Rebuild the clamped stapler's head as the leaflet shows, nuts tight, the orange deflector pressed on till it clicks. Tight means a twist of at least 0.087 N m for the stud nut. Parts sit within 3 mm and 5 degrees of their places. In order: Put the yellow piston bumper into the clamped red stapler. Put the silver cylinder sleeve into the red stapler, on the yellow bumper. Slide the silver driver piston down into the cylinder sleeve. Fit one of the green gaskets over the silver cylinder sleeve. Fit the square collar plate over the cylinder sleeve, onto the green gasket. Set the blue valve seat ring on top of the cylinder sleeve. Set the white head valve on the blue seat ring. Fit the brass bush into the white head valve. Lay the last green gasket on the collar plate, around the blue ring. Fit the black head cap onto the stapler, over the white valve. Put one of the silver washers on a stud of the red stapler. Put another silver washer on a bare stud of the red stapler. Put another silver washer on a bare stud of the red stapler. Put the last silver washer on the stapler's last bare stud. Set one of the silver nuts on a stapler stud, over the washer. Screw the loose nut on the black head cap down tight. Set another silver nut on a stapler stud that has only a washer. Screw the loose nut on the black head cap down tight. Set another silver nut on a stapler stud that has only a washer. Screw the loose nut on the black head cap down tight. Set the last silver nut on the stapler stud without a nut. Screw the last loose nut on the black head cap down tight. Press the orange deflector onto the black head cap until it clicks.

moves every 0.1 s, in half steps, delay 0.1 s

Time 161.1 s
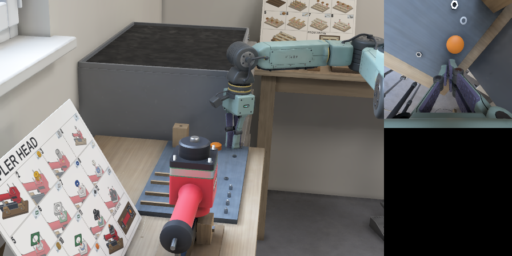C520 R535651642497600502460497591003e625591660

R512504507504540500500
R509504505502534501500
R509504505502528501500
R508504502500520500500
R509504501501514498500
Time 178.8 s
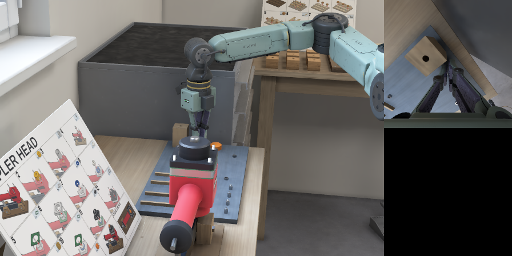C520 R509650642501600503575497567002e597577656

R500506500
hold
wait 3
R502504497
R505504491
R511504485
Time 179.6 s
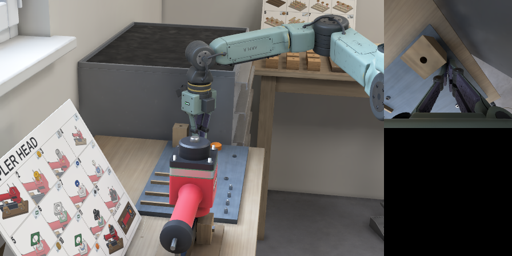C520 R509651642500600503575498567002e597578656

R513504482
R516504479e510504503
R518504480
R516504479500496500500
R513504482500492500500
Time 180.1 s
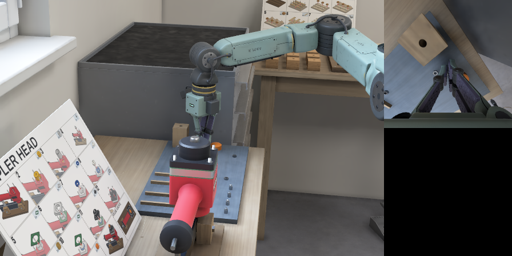C520 R513651638500600503575498567002e600578657

R508504486500486500500
R506504490498480499500
R506504490498472499500
R506504490500466500500
R506504490500462500500
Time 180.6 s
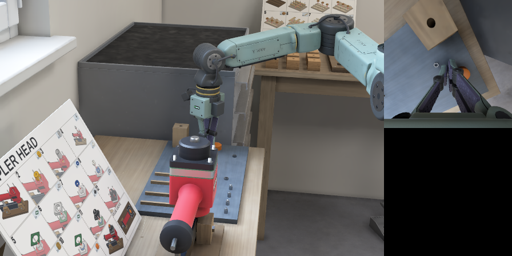C520 R515651634500600503564498577002e601578657

R507504488500462500500
R509504489500460500500
R510504490500460500500
R509504492498462499500
R511504493498462499500
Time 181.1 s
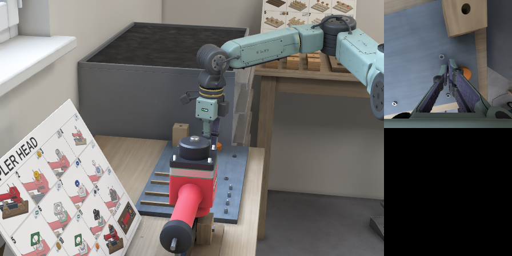C520 R517651632498600503534498594002e603578657

R511504493500462500500
R513504494500460500497
R512504495500462500505
R512504495500462500500
R512504495500462500500
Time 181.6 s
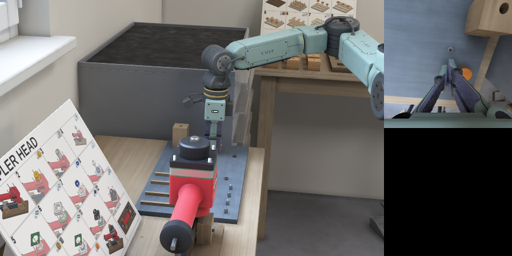C520 R519652630498600502501498600000e605579658

R514504499501460498500
R514506499501462498500
R514506499500462500500
R514504499500462500500
R515506502500462500500
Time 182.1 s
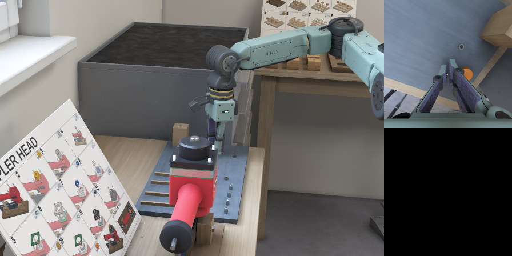C520 R522651629497600502467497594004e608580659

R514506504500460500500
R514504504499462497500e516514505
R514506504499462497500
R511504504500462500500
R512504507500464500500
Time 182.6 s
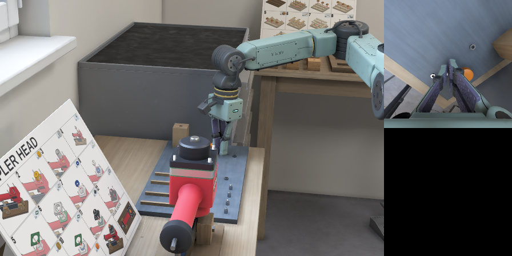C520 R526651629497600500437498577004e612582659

R510506506500466500500
R509506505500470500500
R509504508501476498500
R512506516501486498500
R516504521
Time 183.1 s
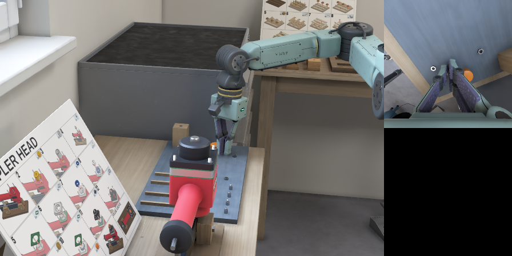C520 R528651630497600500418498557004e615582660

R518504524
R517506526
R517506526
R515506525500502500500
R513506521500506500500
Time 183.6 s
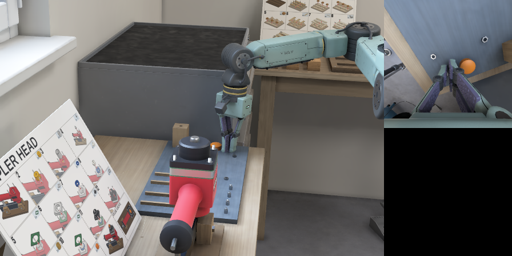C520 R532651635497600499416498554004e621583660

R507506516500512500500
R505506512501520498500
R505506512501528498500
R505506512501534498500
R506506513500538500500
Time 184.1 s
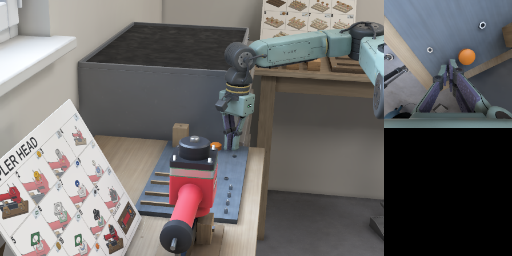C520 R534651639497600500424498565004e623582660

R506504513502540501500
R506506513502540501500
R506504510503538502500
R507504508503538502500
R507504508503540502500
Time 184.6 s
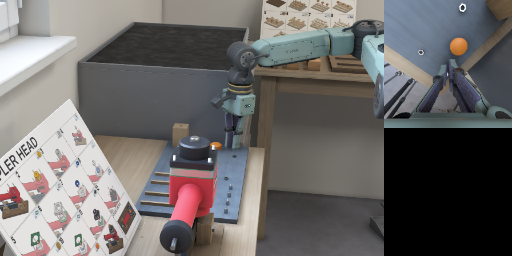C520 R535651641496600502450496586004e625581659

R508504509503540499500
R508504509503540499500
R508504509502538501500
R508504507502534501500
R506504506500528500497
